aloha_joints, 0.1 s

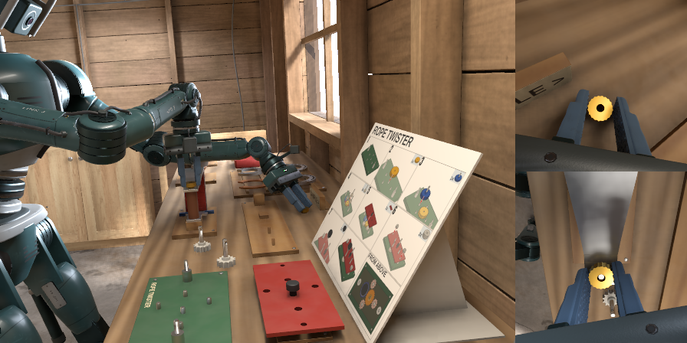R joints 74 1 -75 82 72 -102 143, 435 66 134, -1 0 -100, 92 40 -1, 25. L joints 49 16 -24 47 51 -53 145, 709 211 21, 58 -37 -72, -54 -84 0, 28. Torso joints 441. Base. Camera 726 -1057 381, -11 97 -20, 99 10 -6
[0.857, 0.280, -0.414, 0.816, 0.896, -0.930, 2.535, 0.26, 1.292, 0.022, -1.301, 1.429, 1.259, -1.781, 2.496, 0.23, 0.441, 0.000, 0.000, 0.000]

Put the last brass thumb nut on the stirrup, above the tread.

[0.857, 0.279, -0.414, 0.814, 0.897, -0.930, 2.534, 0.00, 1.292, 0.022, -1.300, 1.427, 1.258, -1.781, 2.501, 0.16, 0.441, 0.000, 0.000, 0.000]
